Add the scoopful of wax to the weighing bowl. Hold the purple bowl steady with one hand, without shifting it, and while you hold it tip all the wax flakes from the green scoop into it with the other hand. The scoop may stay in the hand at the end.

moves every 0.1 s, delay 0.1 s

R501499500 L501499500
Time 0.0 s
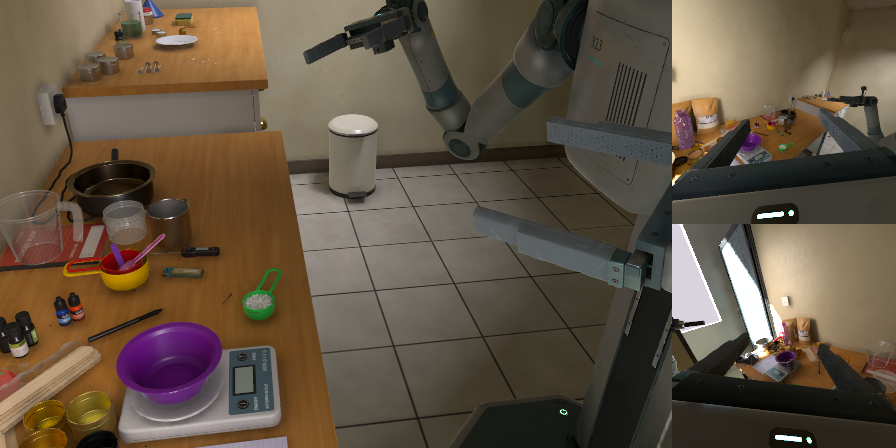C531 R501570521443507418424534556128e583637588 L543561375426507567562468571128e609639334

R500502500501499500500 L497503501
R498508499502499500500 L490508502499499498500
R495517497504497500500 L479517503497498496500
R491526495506496501497 L468525504495497495496
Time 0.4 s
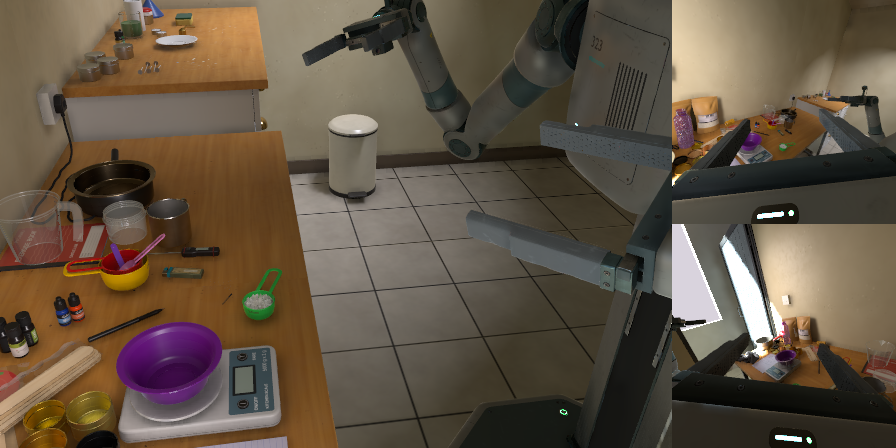C531 R500573521444509418423533555128e583638588 L539563375426509567561468572128e609639335

R488535493508494501500 L458533505494497493500
R485543492510493501491 L452539506494496492488
R484548491512492500500 L448542506493496491500
R483551490513492500491 L447543507493495491489e481504511
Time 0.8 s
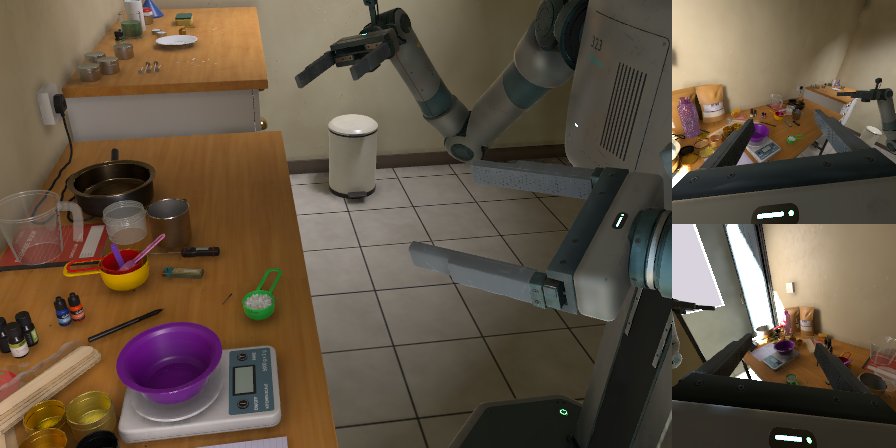C531 R495587518451517415419526552116e583639587 L523576378425520563556468576112e605641337

R483551489513492500500 L447543507492495491500e478503512
R483552488513492501491 L447544507492495491489e477503513
R483552488513492501500 L448544507492495491500e476502512
R484551487513492501492 L448544507493495491488
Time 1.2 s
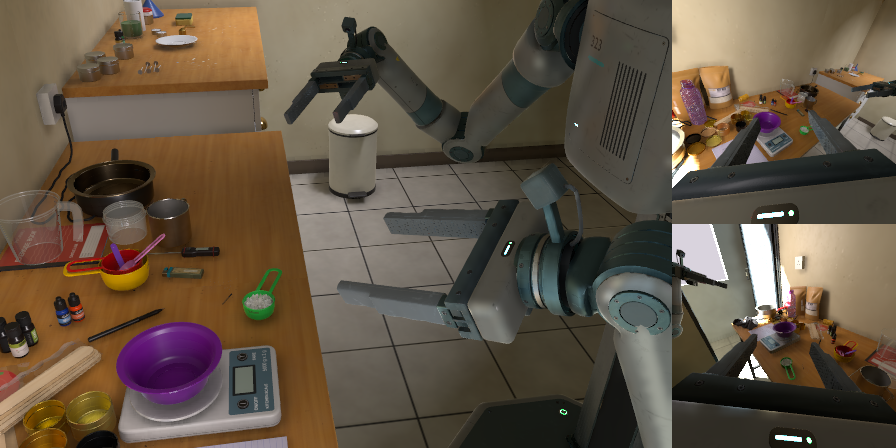C531 R489605514459530414414518547098e580639586 L505591380425534557549469582090e597642342

R484551486513492500500 L448543507493495491500
R484551485513492500491e482500491 L448543507493495491489
R484550485513492501500 L448544508492495491500
R485550484513492501491 L449544508492495491489
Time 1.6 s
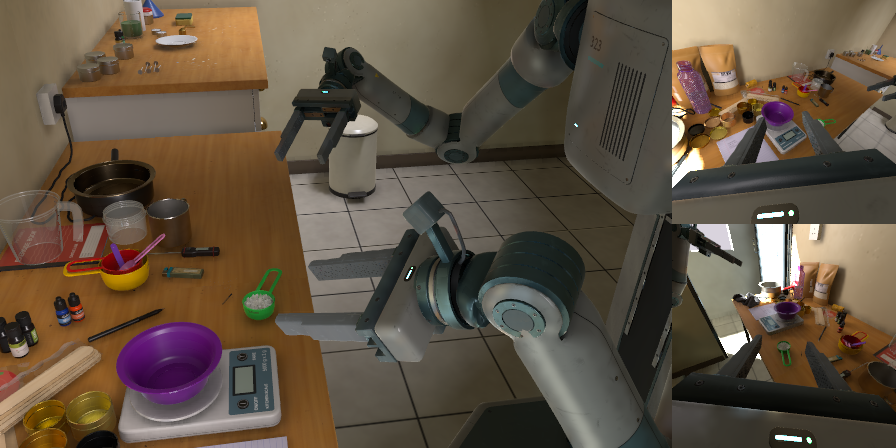C531 R483623509468543415409511540081e574639583 L486606383427546550541471586067e588642346

R485549482513492501500 L449544508492495492500e469498519
R485549481513492501491 L449544509493495492489e468498521
R486549479513492501500 L450545510493496491500e467497523
R487547478513492501497 L450545510493496491495
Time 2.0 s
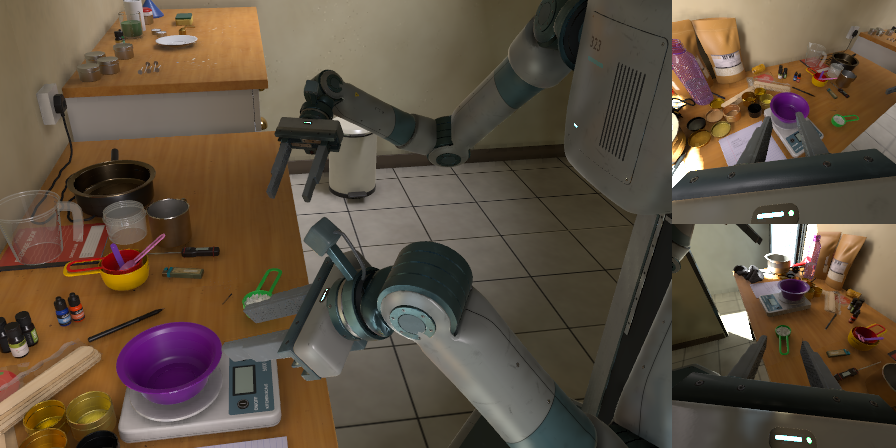C531 R477640503476555420405505532063e567639579 L468622386430558542534475591045e578641352

R489543477512493501500 L453543510493495492500
R491538477511494501500 L455542511493495492500
R493530479509495501500 L461538511494496494500
R494524481506497500500 L467532510495497495500
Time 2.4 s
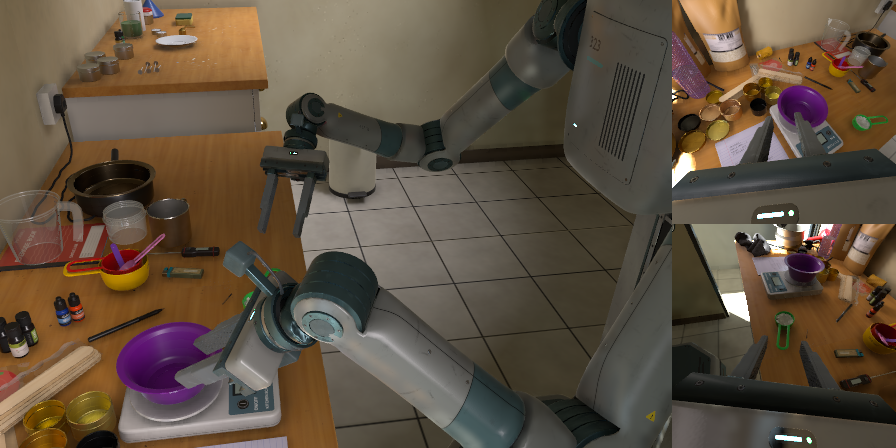C531 R473655495482565426403501524060e561639573 L452637391435567534528479594040e567638360

R496517485e492505484 L476524508
R498511488 L483516506
R500506492 L491510504
L496505502
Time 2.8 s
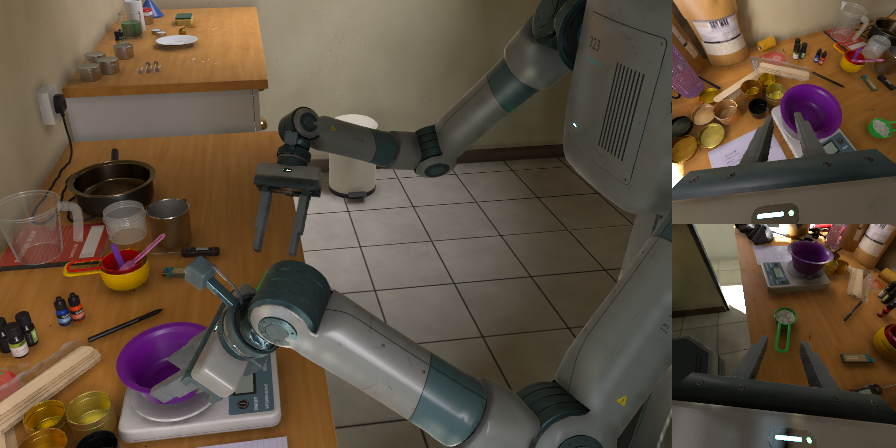C531 R472660490483567427403500523060e559641569 L445645393436570532526481595040e563637364

L499501500
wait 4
L501498499
R501498499 L502498499
hold
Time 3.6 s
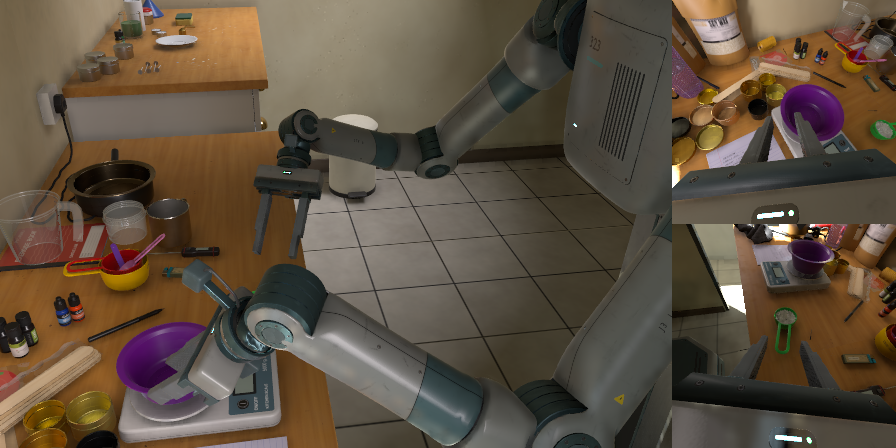C531 R472660490483567427403500523060e559641568 L445645393436570532526481595040e563637364

hold
hold
R501502497 L498502501
R500506493 L495506504
R499512487500499500500 L489512507
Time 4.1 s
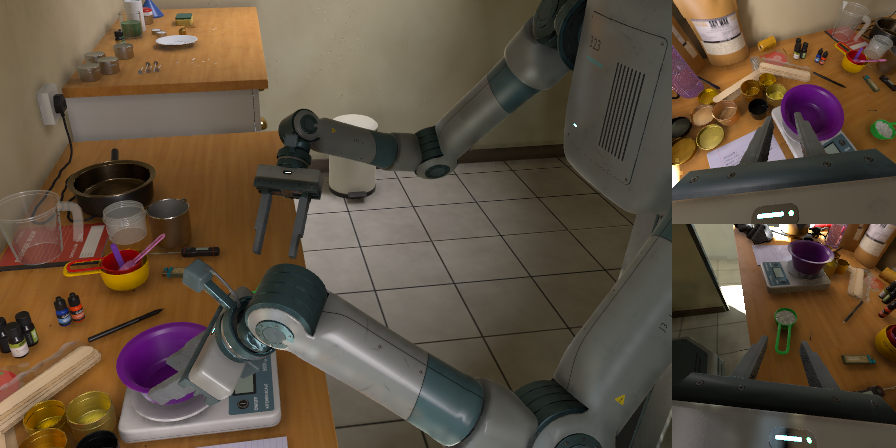C531 R472660489483567427403500523060e559641568 L445645393436570532526481595040e563637364

R497517482 L485517509e492500515
R497519479 L483519510
R497518481501500501500 L484518509
R498515483 L486515507
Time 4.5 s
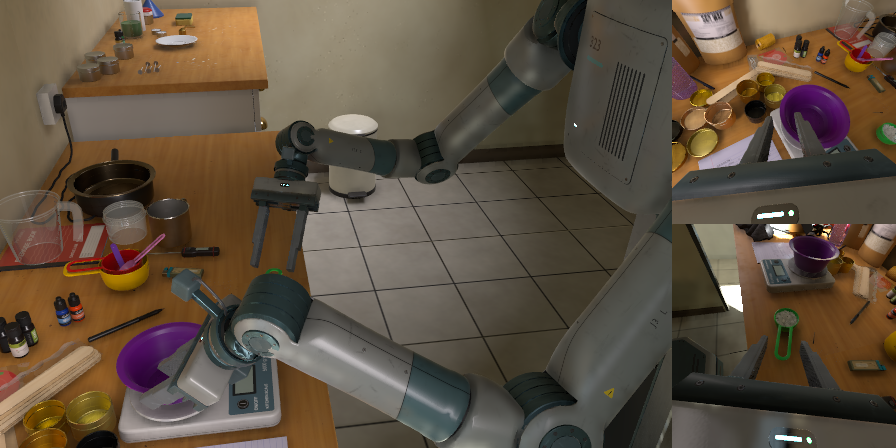C531 R471666484484567427402500522060e558643563 L439651396436570532526481595040e560637369

R498511487 L489512506
R499508490 L492508504
R499505493 L495505502
L498502501
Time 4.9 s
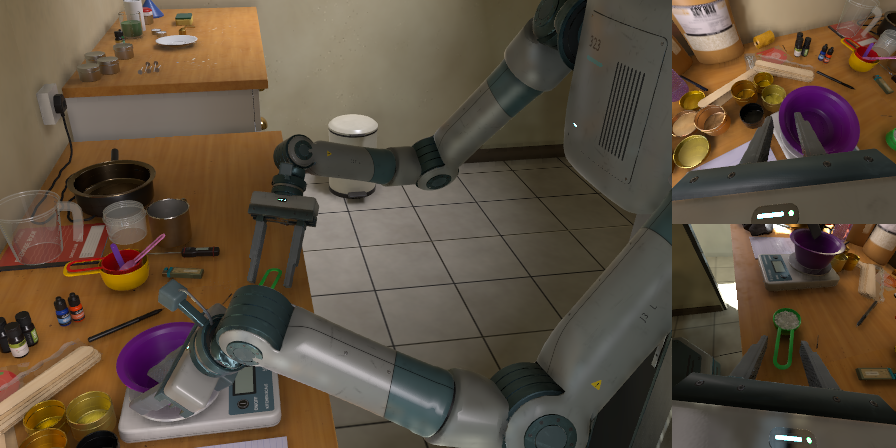C531 R470670479483567428402500522060e557644560 L435656398436570532526481595040e559637371

hold
hold
hold
R501499500500500500460 L501499500500500500472
R501499500500500500460
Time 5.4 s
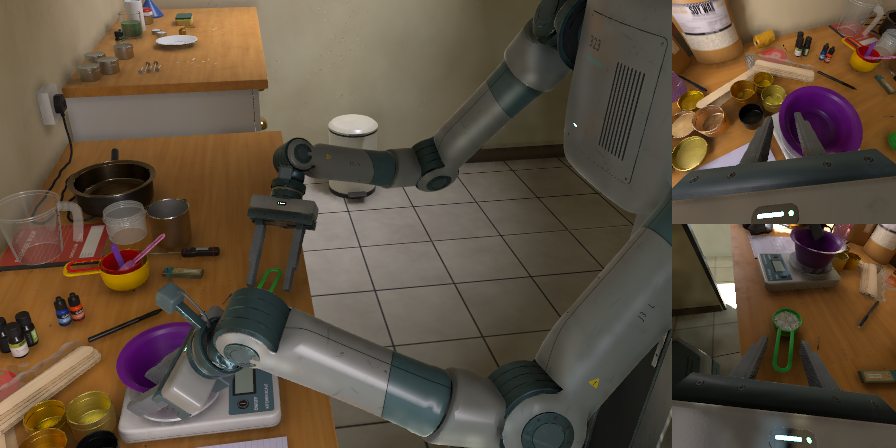C531 R469671479483567428403499522060e557644560 L435656398436570532526481595040e559637371

R501499500500500500460
R501499500500500500469
hold
L501499500500500500496
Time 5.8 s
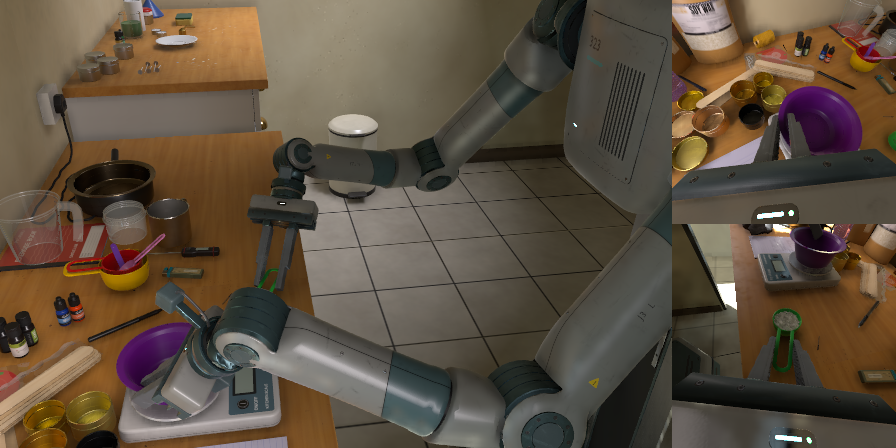C531 R469671479483567428403500522030e557644560 L435656398436570532526481595016e559637371

R501496500
R501492500
R501484499500501500500
R501477498500502500500e495499498
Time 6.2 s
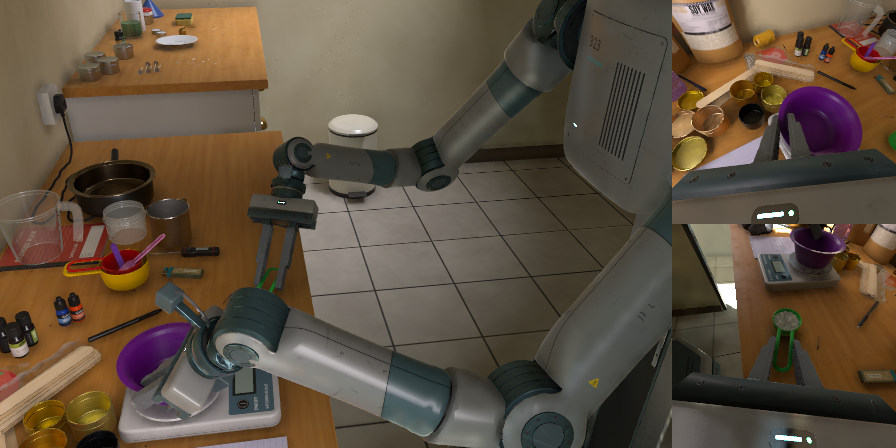C531 R469670479483567428403500522030e557644560 L435656398436570532526481595015e558637371

R501468495500504500500
R501460492499507500500
R498453485499509500500
R495450477499511500500
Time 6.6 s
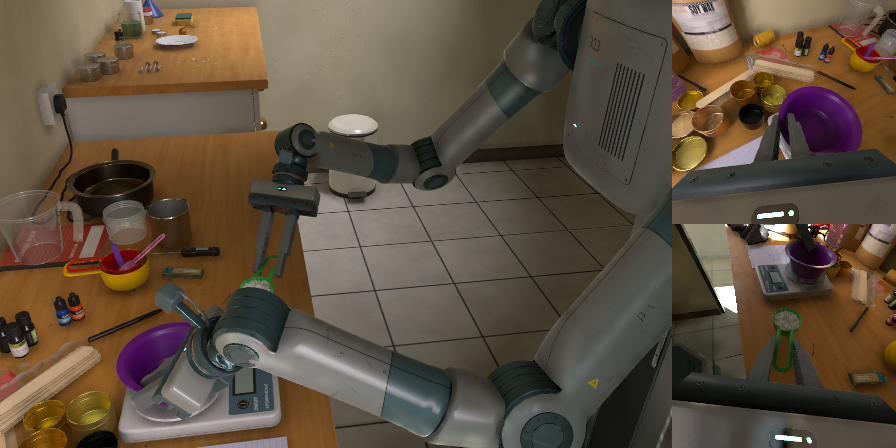C531 R469659477479567429404500528030e555643559 L435656399436570532526481595015e558637371

R492452467500512500500e477496472
R488458459500513500500e475497461
R486468454499512500500e476498455
R484478454499511500500e479498455
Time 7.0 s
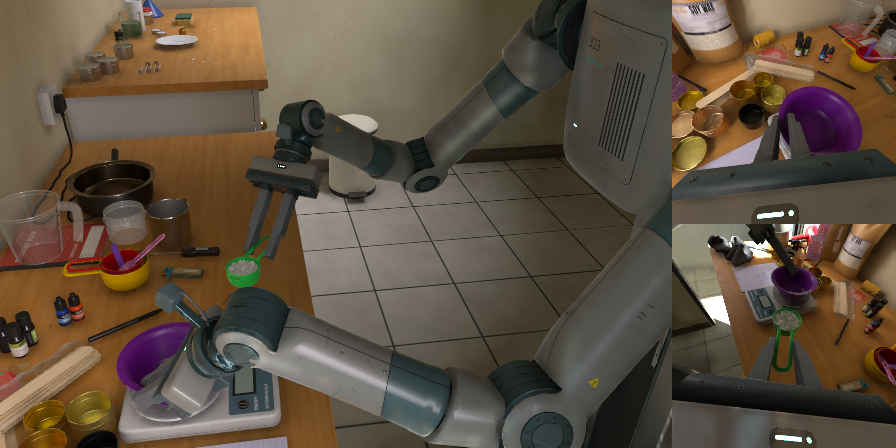C531 R466644466469567433409500542030e547642548 L435656399436570532526481595015e558637371

R486487458499509500500e484499458
R488494464500508501500
R491499472500506501500
R493501480500505501500
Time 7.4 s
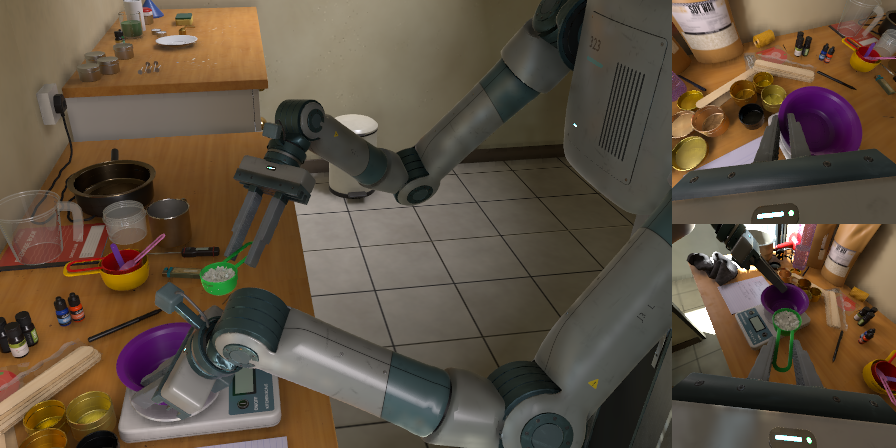C531 R461640451462567436414500551030e542642536 L435656398436570532526481595015e558637371

R496501488
hold
hold
hold
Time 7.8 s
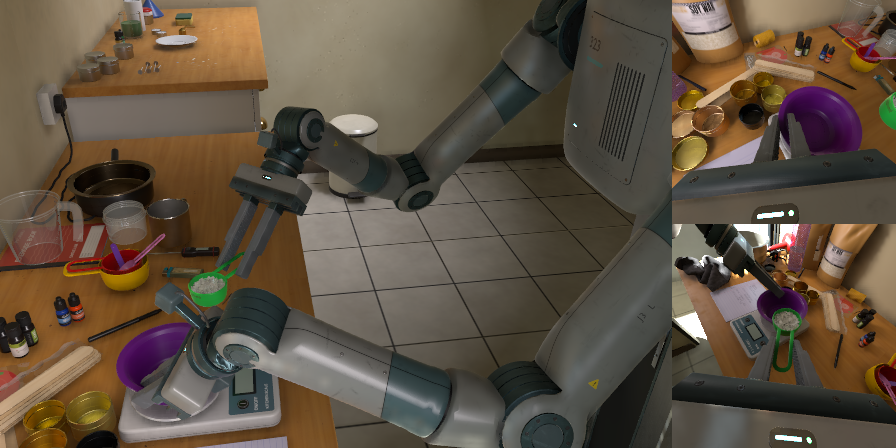C531 R459640447460567438416500554030e542642533 L435656398436570532526481595015e558637371

hold
hold
L501499501
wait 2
R498499498501498502500
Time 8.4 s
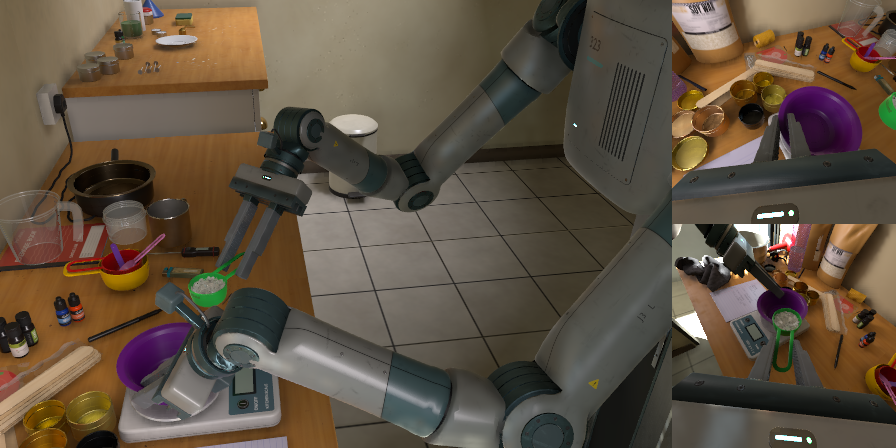C531 R459640447460567437416500554030e542642533 L435656398436570532526481595015e558637371

R494499495502496504500
R488499490505492508500
R483499487507489511500
R477498483508486513500
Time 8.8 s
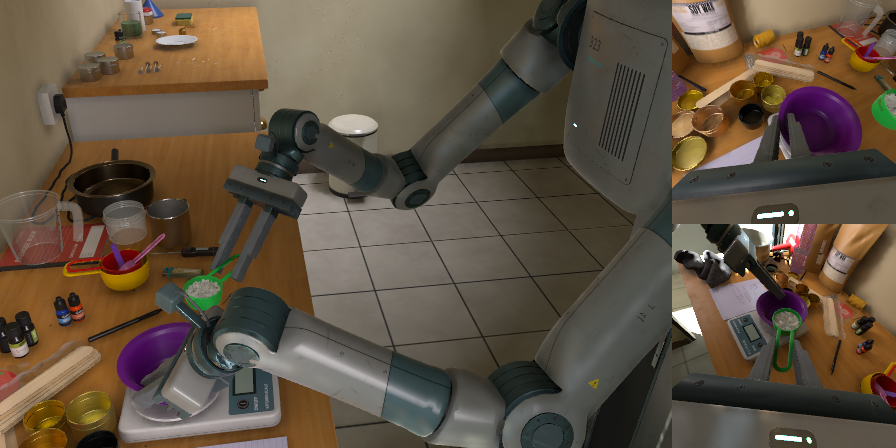C531 R455640444460567438412491547030e539639532 L435656399436570532526481595015e558637371

R474498482509485514500
R472497481509485515500
R472497481509485515500
R473497481509485515500
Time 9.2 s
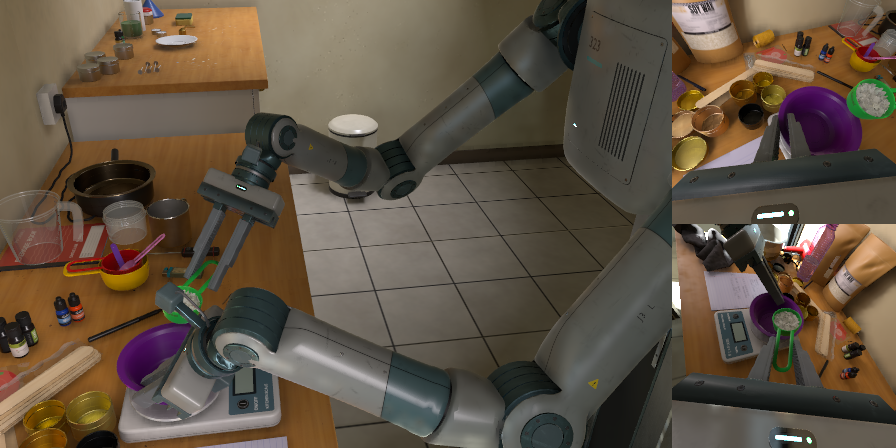C531 R446640438460567438408472528030e530632530 L435656399436570532526481595015e558637371

R474498483509484516500e480479487
R476498486509484516500
R479499489509484516500
R483498492509485516500
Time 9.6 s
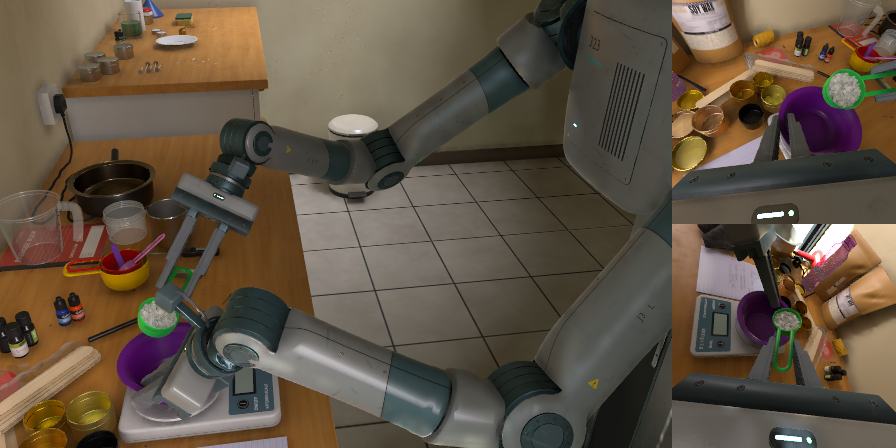C531 R437640432460567437412453507030e524625527 L435656399436570532526481595015e559637371

R486498495508485516500
R489498497507485516500
R491498498507485517500
R494498497506485517500
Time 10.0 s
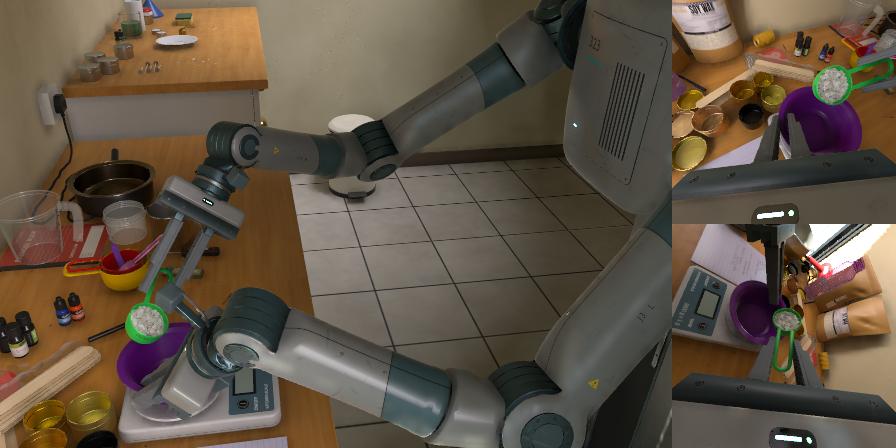C531 R432640431458565436423437486030e521621528 L435656399436570532526481595015e559637371

R495498497506485518500
R497497497505486518500
R498497497504486519500
R500498496504487519500
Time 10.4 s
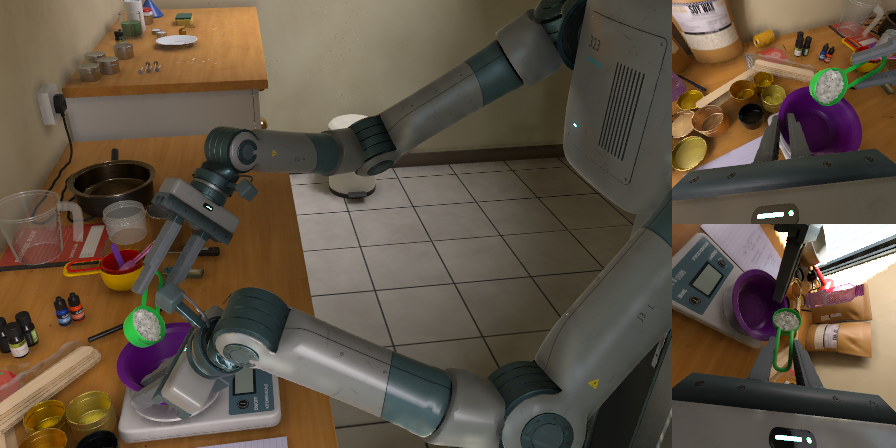C531 R430640430456560433442424470030e520620531 L435656399436570532526481595015e559637371

R500498496504487520500e503504505
R501498496504488520500
R502497497503488520500
R503497497503488520500
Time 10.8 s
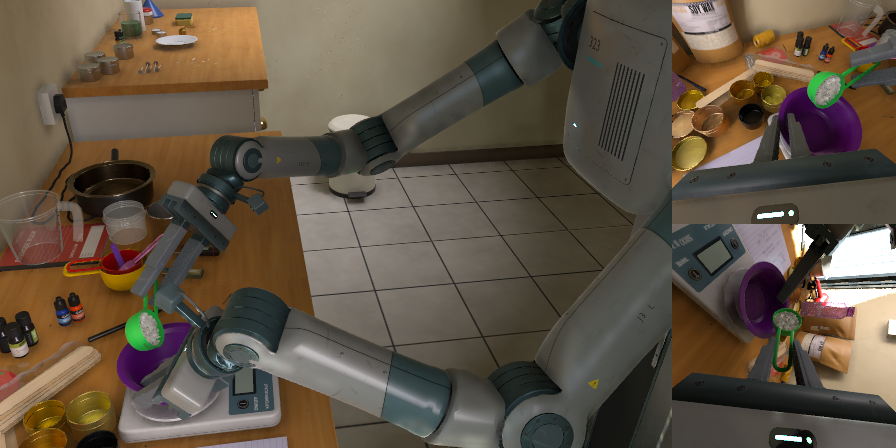C531 R430639428453553429467415459030e522622534 L435656399436570532526480595015e559637371

R504498497503489521500
R505498497503490521500
R505498498503490521500
R505498498503490521500
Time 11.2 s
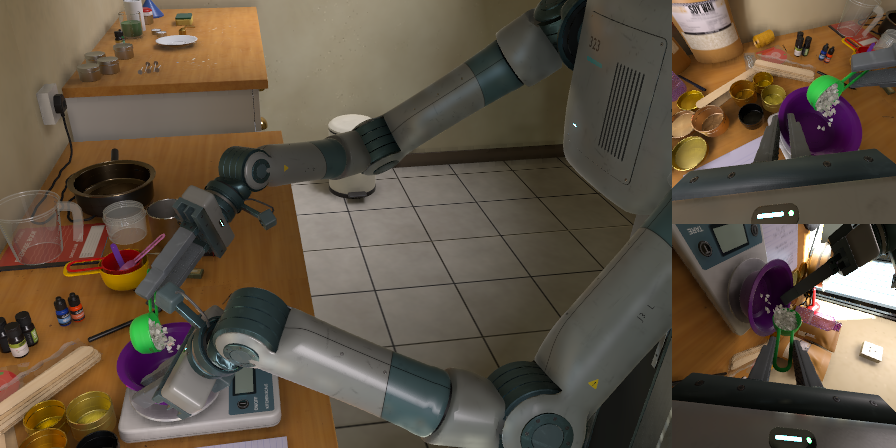C531 R431639427451544425495412452030e524623538 L435656399436570532526481595015e559637371

R506498498503491522500
R507498499503492522500
R508498499504492522500
R508498499504493522500
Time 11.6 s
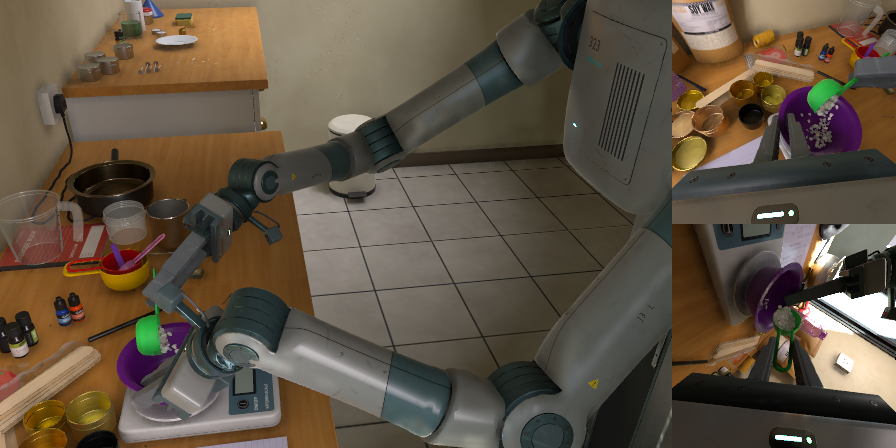C531 R433639426448534421522417450030e525624542 L435656399436570532526481595015e559637371

R508498499504493522500
R509497498505494523500
R510496498505494523500
R511496499506495523500
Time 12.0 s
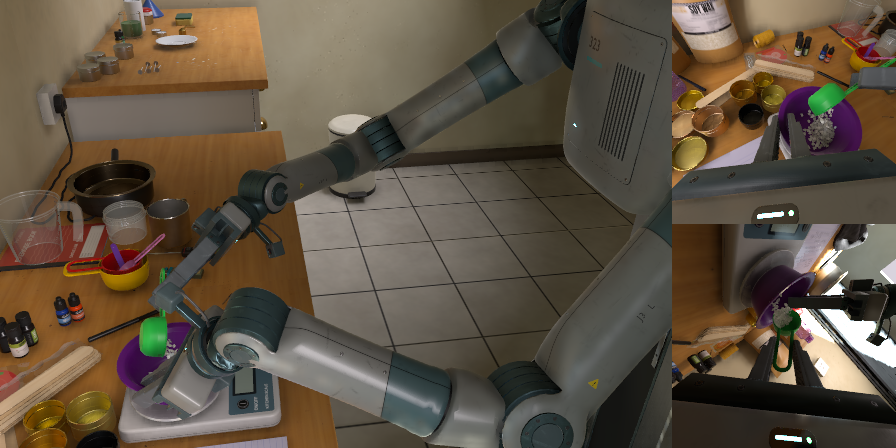C531 R435638426447525419547429447030e527624545 L435656399436570532526480595016e559637371

R510497499506495522500
R510497499506495522500
R510497498506496521500
R509497499506497519500
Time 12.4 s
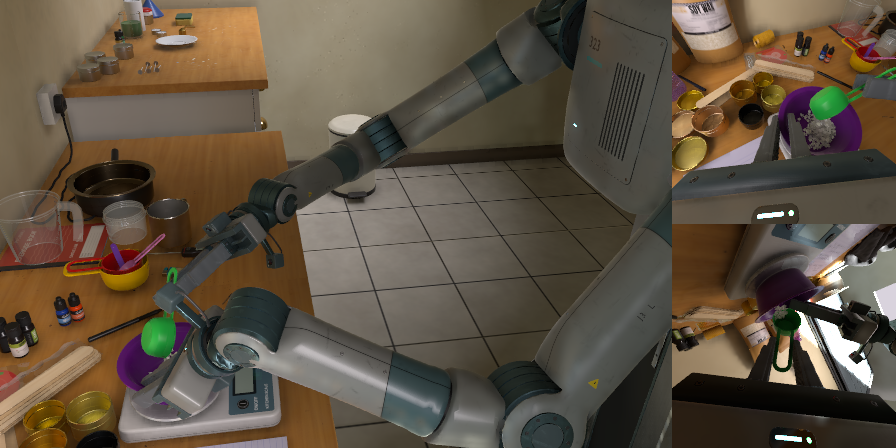C531 R438637425446516418567449446030e528624548 L435656399436570532526480595016e559637371

R508498499505497516500
R506498499504498512500
R505498500503499509500
hold
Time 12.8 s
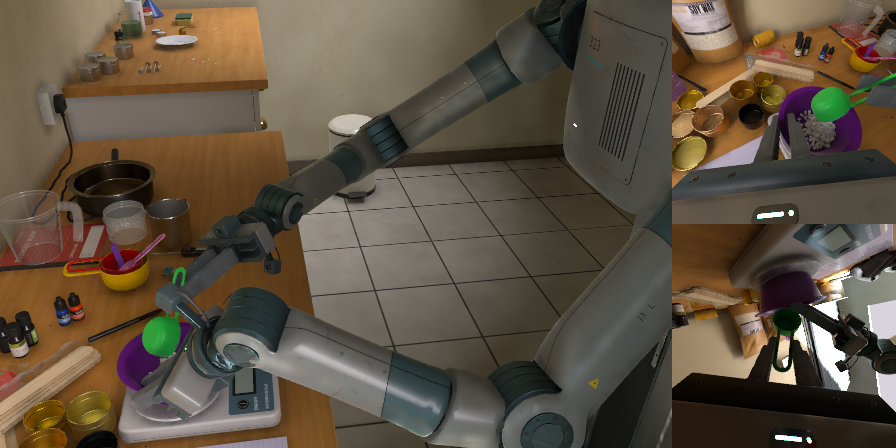C531 R440637425446512417575463445030e529625549 L435656399436570532526480595016e559637371

R503499500501500502500
R501499500501500501500
hold
hold
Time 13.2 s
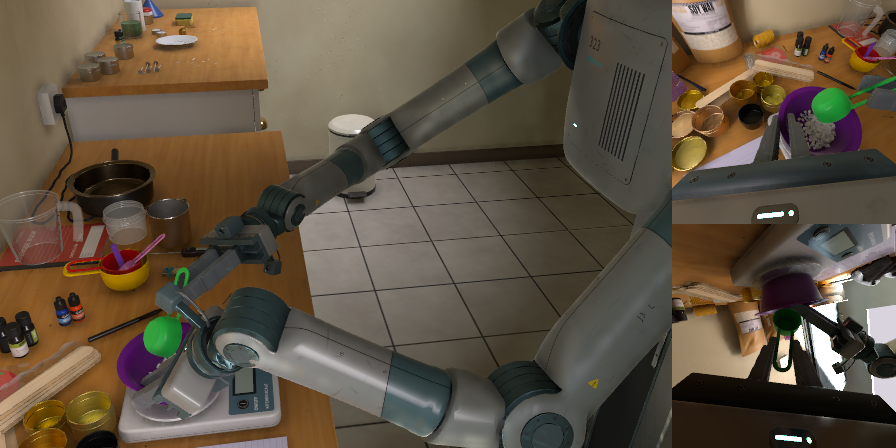C531 R441637425446512417576466445030e529626549 L435656399436570532526480595015e559637371

hold
R500497500498500495500 L501499500500500501525
R497495501496501489500
R493492502493503479500
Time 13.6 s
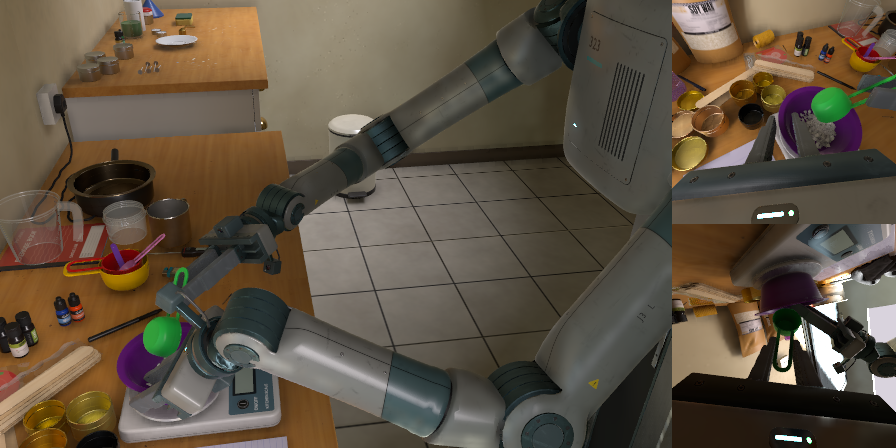C531 R440637425446513417574461445030e528625549 L435656399436570532526481595040e559637371

R490490502491505470500
R488488503489508462500
R488487504489510458500
R489488506490512456500 L504495499
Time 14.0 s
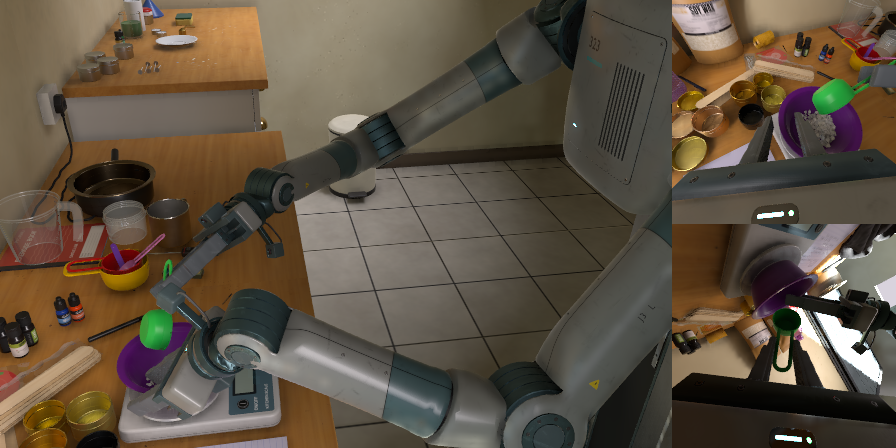C531 R436634426447525419547429447030e526624546 L435656399435569532526481595040e559637371

R491488508491514456500 L509490497
R493489510492517456500 L517481492
R496489512493519456500 L525473489500500500515
R499489514493521457500 L531466485
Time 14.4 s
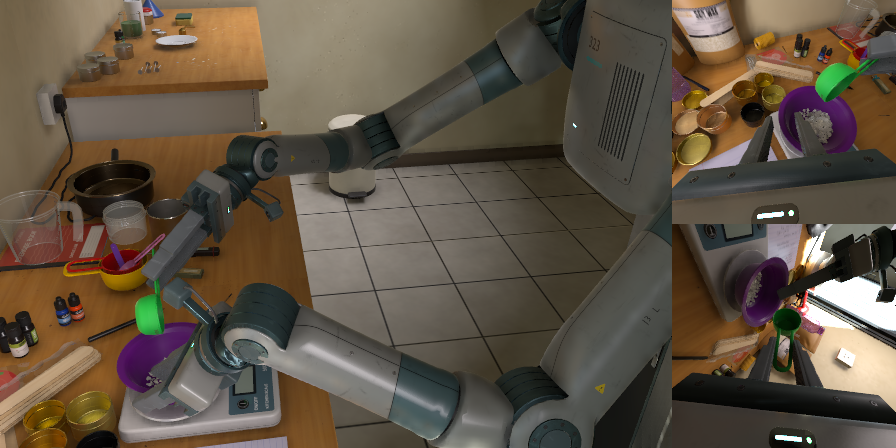C531 R433630429451544425494412452030e523621540 L439651396435569532526481595052e561638368

R503490515493523458500 L535462484500500500518e511500482
R507491518492525460500 L536462483
R511491519491527461500e496497487 L535463485500500499515
R518492520490529463500e501503490 L531467486
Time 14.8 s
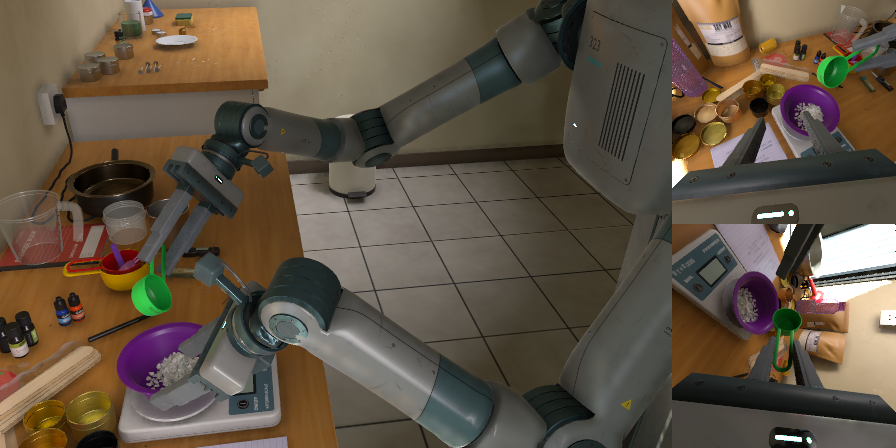C531 R434627435456560433441424471030e520618536 L451639391435569531525481595085e566638361

R524494519488530464500e506510492 L526472489500501499515
R530495518485531466500 L519480492
R534496516483531468500 L513486495
R536498513482531470500 L507491498500500500500
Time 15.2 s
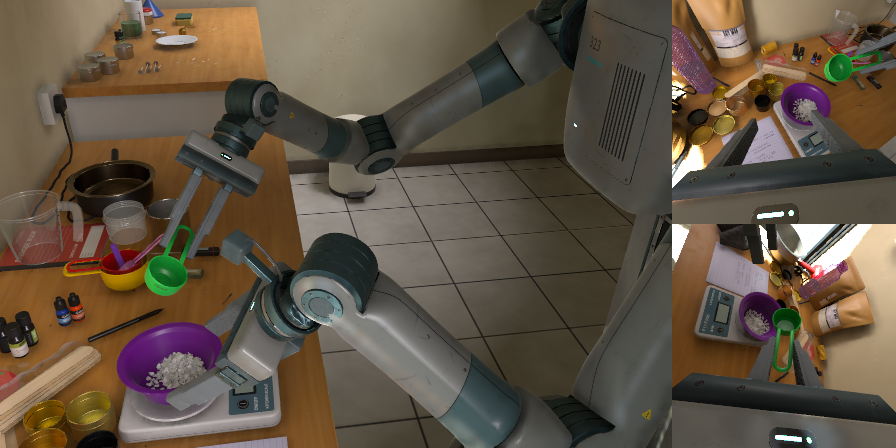C531 R443625441459567437412454509030e523623534 L458631387436570532526481595100e568637356

R536500511482530472500
R532502508484526475500e523527488
R526502507487522479500 L501499500
R519502504490517484500
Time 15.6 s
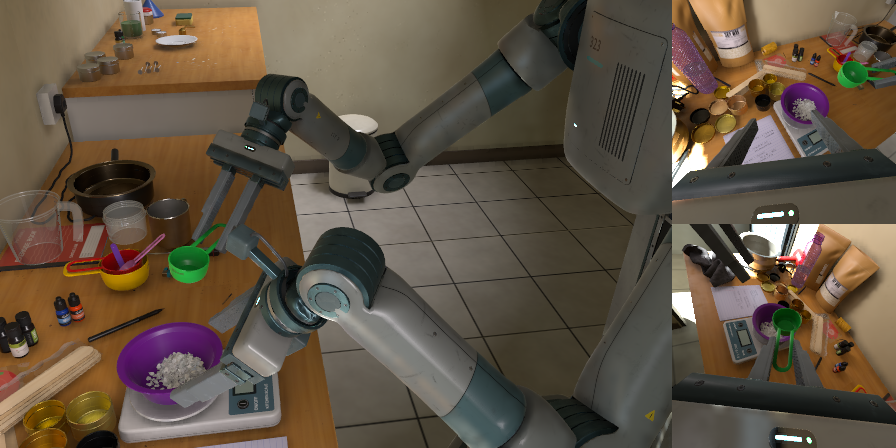C531 R454626444460567438411487544030e531633531 L459630387436570532526481595100e568636356

R513501504493512489500
R508500502496507493500
R504499502498503497500
R502499501
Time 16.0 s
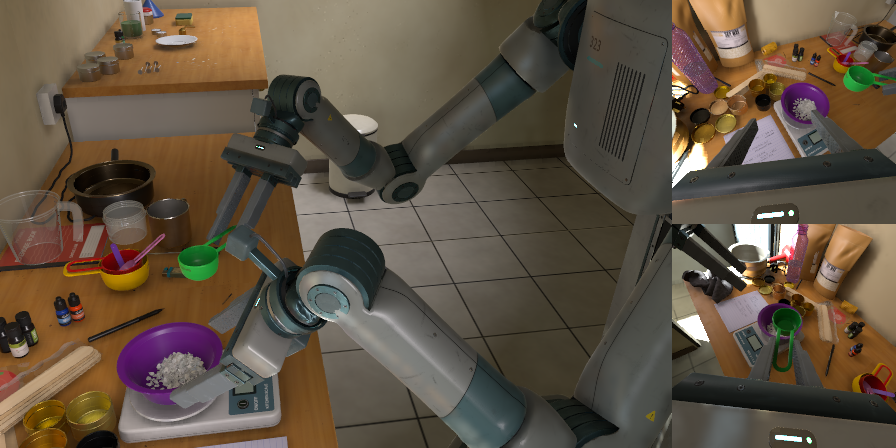C531 R458626445460567438416500554030e534635529 L459630387436570532526481595100e568636356

hold
hold
hold
hold
